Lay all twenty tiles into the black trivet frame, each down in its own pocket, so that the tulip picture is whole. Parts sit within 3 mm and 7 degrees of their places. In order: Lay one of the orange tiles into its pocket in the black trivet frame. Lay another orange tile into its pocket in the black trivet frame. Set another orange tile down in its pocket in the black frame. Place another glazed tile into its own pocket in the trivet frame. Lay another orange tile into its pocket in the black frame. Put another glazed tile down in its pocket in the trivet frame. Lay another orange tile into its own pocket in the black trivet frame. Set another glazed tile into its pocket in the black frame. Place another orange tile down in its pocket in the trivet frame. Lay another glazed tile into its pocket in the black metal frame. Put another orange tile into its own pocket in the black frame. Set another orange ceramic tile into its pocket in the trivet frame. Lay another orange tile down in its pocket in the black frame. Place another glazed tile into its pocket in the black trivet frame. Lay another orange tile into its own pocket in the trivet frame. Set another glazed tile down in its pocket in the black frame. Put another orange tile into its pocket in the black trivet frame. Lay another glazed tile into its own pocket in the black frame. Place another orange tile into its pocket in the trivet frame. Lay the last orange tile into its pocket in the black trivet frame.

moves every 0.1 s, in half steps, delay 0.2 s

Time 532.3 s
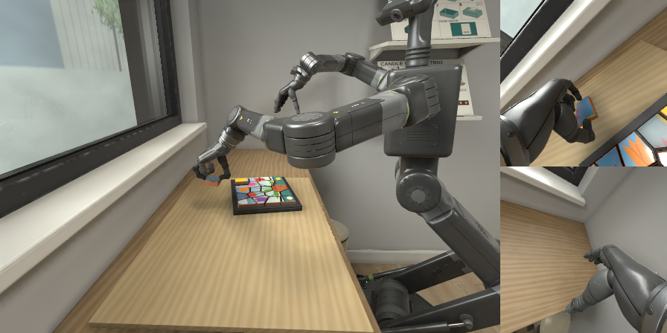C517 R541533559500600501425500566096t515488623i521606624m504606625r487607622l472604602e623484591 L470575456500600500600500504027t517482607i517425608m507455563r490459557l478459551e526527384

L537500532498418500500e470510593
L537498532498420500500e473504596
L539498535499420498500e476484595
L539498535499418498500e480466594
L537496534500418500500e482440593
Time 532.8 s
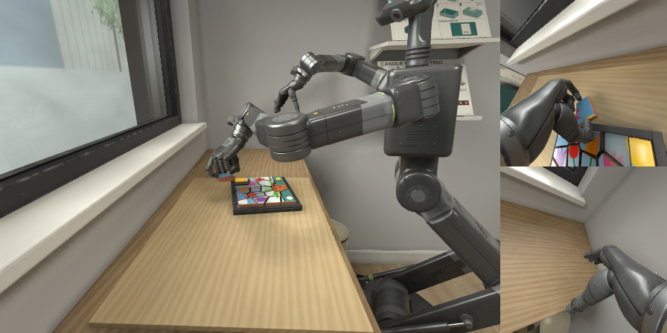C517 R541533559500600501425500566096t515488623i521606624m504606625r487607622l472604602e623484591 L479576465500600500574500567027t517482607i516425608m507455563r490458556l478458551e519528406

L537504532500420500500e488436586
L534510529500422500500e496450581
L530520526500430500500e503480569
L526528521500442500500e504498555
L521532514500458498500e504504540
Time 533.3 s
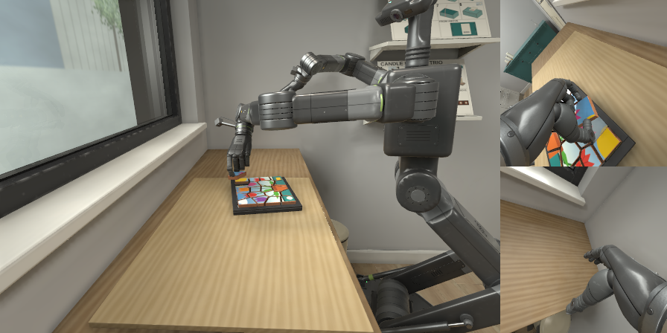C517 R541533559500600500425500566096t515488623i521606624m504606625r487607622l472604602e623484591 L487578473500600499514501599027t517482607i516425608m507455563r490458556l478458551e517516427

L514526510500472498500e505500528
L507512506502486500500e502498517
hold
L502498499500500500500
hold
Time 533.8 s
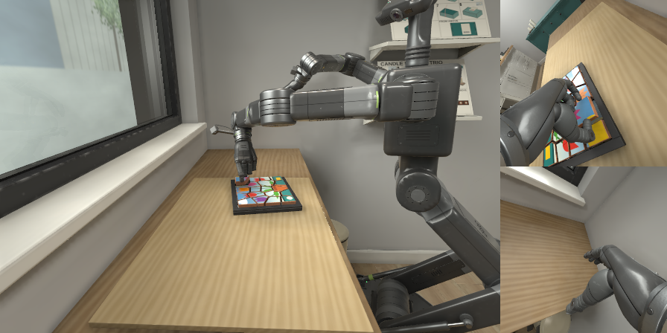C517 R541533559500600500425500566096t515488623i521606624m504606625r487607622l472604602e623484591 L490584476500600500491500600027t517482607i516425608m507455563r490458556l478458551e518517433

hold
L500502498
L501508496502500500500e500496502
L501514496e501492504
L500516498e500496506
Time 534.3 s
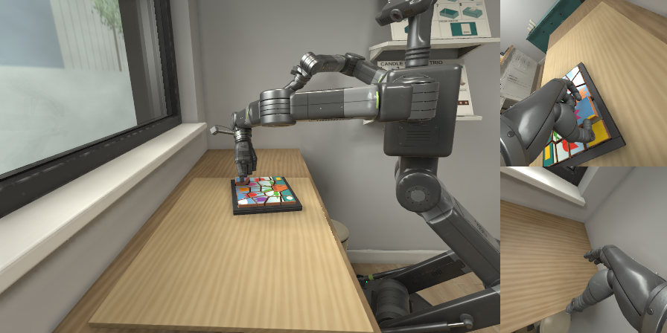C517 R541533559500600500425500566096t515488623i521606624m504606625r487607622l472604602e623484591 L490584475500600500491500600027t517482607i516425608m507455563r490458556l478458551e518517433

L502514500e502498509
L500510498e500500508
L500500498e501494504
hold
hold
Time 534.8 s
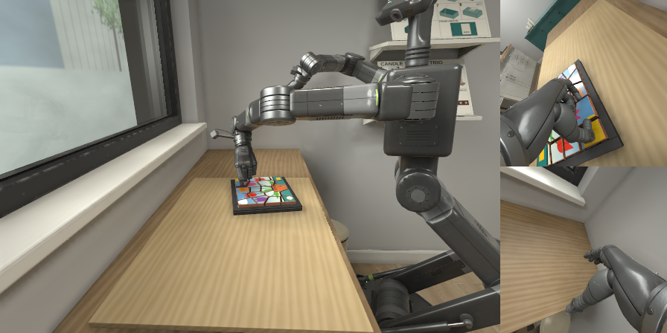C517 R541533559500600500425500566096t515488623i521606624m504606625r487607622l472604602e623484591 L490588475500600500491500600027t517482607i516425608m507455563r490458556l478458551e518515434

hold
hold
hold
L500498498
hold
L501498496
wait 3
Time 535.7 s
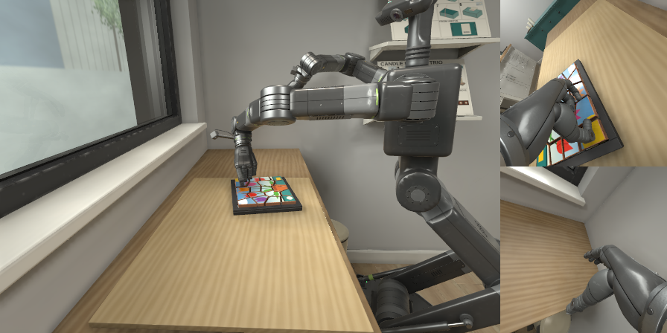C517 R541533559500600500425500566096t515488623i521606624m504606625r487607622l472604602e623484591 L490588475500600500491500600027t517482607i516425608m507455563r490458556l478458551e518515434

Lt500498500i501503499
L500496498t499500500i500501500e500490506
L500494498t499501500i500499500e500486508
L502492500t499502500i499498500e500486508
L502488499t500503501i499496500m500500501e500484506
L502478499t500502500m500501505r500502503l500501501e501476504
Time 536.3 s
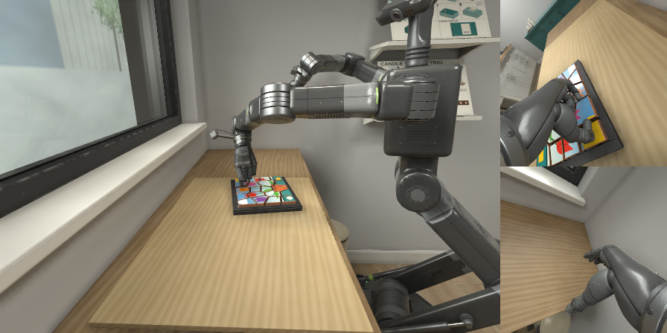C517 R541533559500600500425500566096t515488623i521606624m504606625r487607622l472604602e623484591 L490587475500600500491500600028t516482607i516425608m507455563r490458556l478458551e518513434

L505458495500504500500i500499500m500501506r500502506l500502505e501460496
L513442489500512500500m500500506r500501505l500501504e501440488
L530432473500528500500m500500506r500500503l501501506e502424461
L548438457500546500500m500501505r500500502e504422437
L561462446500558500500m500501504r500500502l501501504e503444422
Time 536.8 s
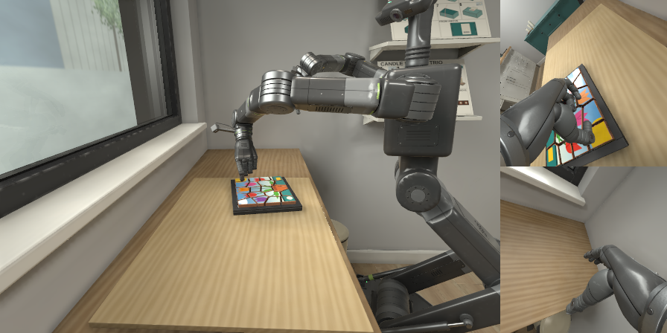C517 R541533559500600500425500566096t515488623i521606624m504606625r487607622l472604602e623484591 L491578474500600500497500600031t516485607i516422608m507456569r490459561l478460555e518500431

L564484442500564500500r500500502l500500502
L557498448498558500500r500500502
L547500461498546500500r500500502
L537498470498534500500r500500502
L526498480500524498500
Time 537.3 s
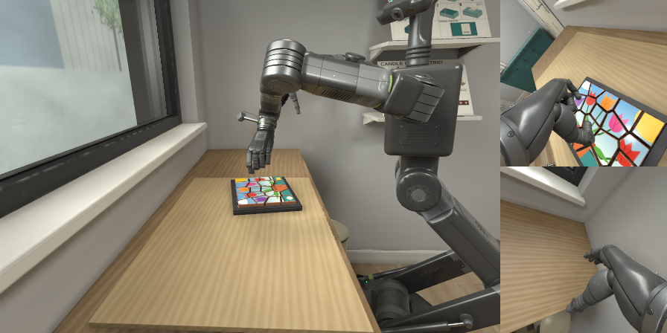C517 R541533559500600500425500566096t515488623i521606624m504606625r487607622l472604602e623484591 L505572461499600500545500589030t516485607i516422608m507457574r490459564l478461559e520491412

L513498489e501506480
L505498495500504500500
hold
hold
L503488505t499503504i499497504
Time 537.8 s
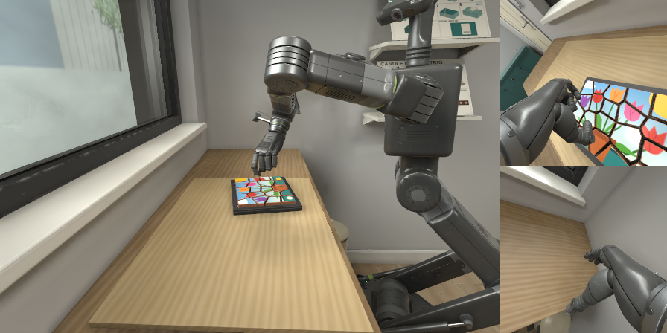C517 R541533559500600500425500566096t515488623i521606624m504606625r487607622l472604602e623484591 L510572457500600500558500582030t516485607i516422608m507457574r490459566l478461559e520491408

L503476511500502500500t499508511i499491513
L504468532500506500500t499510515i499487517
L504470555500508500500t500515513i500488512
L507478584500512500500t500516507i501489505
L508488605500516500500t503515501i501491500
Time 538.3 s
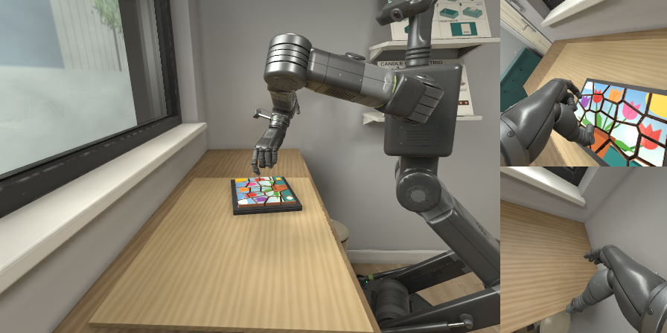C517 R541533559500600501425500566096t515488623i521606624m504606625r487607622l472604602e623484591 L510567462500600500560500580046t515494620i514409624m507457574r490459566l478461559e520489412

L510496614500520500500t500508499i500490498e506498605
L509498616500520500500t499505498
L510498614500520500500
L510498612502518500500
L510498614502518500500t500501500
